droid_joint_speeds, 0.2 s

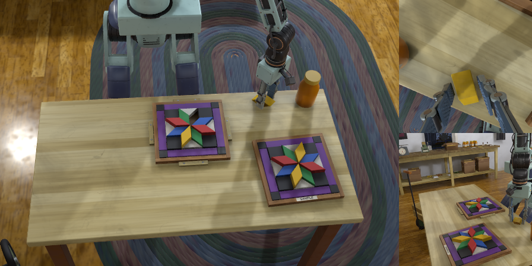R joints -53 43 1 110 -1 27 13, 303 369 34, 0 0 -100, 66 -75 0, 45. Torso joints 304. Base. Camera 1348 -12 1334, -57 9 -81, 10 99 4

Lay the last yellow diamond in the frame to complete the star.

[0.00, -0.13, 0.00, 0.01, 0.00, 0.12, 0.00, 0.68, -0.001, 0.000, 0.000, 0.00]
